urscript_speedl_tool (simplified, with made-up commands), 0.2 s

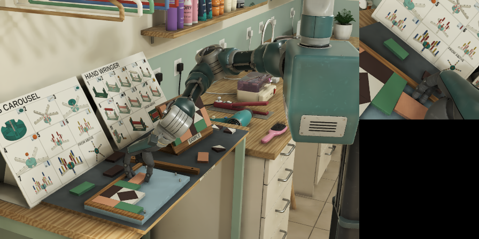R -117 686 1392, -6 100 3, -90 -7 43, 37, tips 14 18 125, 25 70 127, 6 70 125, -10 43 56, -22 42 51. Base. Camera 1609, 0 34 94, 100 -1 0

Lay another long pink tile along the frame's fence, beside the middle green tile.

speedl(in_tool([-0.008, -0.002, -0.020, -0.57, 0.00, 0.00]), a=5)
rq_move(131)
set_thumb([0.001, -0.007, 0.000])
set_index([-0.002, 0.015, -0.002])
set_middle([0.000, 0.010, 0.000])
set_ring([0.001, -0.002, 0.018])
set_little([0.001, -0.005, 0.021])
set_base([0.000, 0.000, 0.00])
